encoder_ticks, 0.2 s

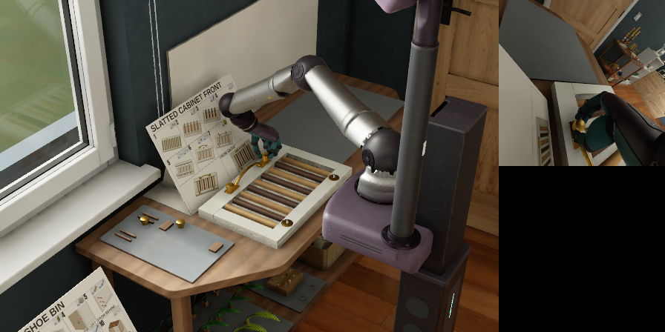R joints 27 80 24 49 121 -81 -43, 594 -282 59, 0 0 -100, -66 -75 0, 18, tips 15 29 124, 24 62 125, 6 62 125, -10 43 56, -22 42 50. Torso joints 745. Base. Camera -540 1453 1382, 47 -69 -55, -83 -56 -1
2358,2954,2320,2605,3428,1128,1562,18,15,29,124,24,62,125,6,62,125,-10,43,56,-22,42,50,745,0,0,2048

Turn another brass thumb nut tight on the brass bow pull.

2351,2983,2327,2537,3462,1072,1587,20,15,26,124,24,64,125,6,64,125,-10,43,56,-21,42,50,745,0,0,2048
